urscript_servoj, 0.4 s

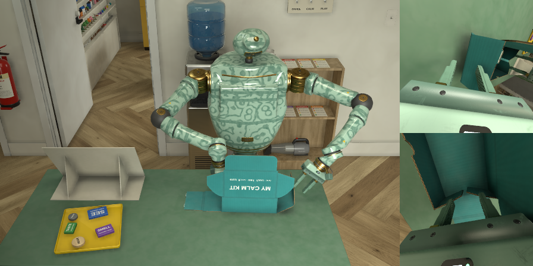R joints 83 36 -99 102 101 -81 2, 447 -120 868, 0 14 -99, 100 -1 0, 55. L joints 84 61 -109 102 123 -41 32, 452 218 872, 12 -60 -79, -3 -80 60, 44. Torso joints 341. Base. Camera 1961 -135 2002, -87 -5 -49, -4 100 -3
servoj([1.4425, 0.6207, -1.7248, 1.7853, 1.7591, -1.4176, 0.0404]) # right
rq_move(127) # right
servoj([1.4729, 1.0720, -1.8989, 1.7883, 2.1443, -0.7108, 0.5563]) # left
rq_move(152) # left
set_torso([0.341])
set_base([0.000, 0.000, 0.0000])

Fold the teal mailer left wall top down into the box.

servoj([1.4286, 0.6130, -1.7300, 1.7649, 1.7560, -1.4130, 0.0286]) # right
rq_move(126) # right
servoj([1.5137, 0.9828, -1.9316, 1.8413, 2.0087, -0.6540, 0.7511]) # left
rq_move(105) # left
set_base([0.000, 0.000, 0.0001])
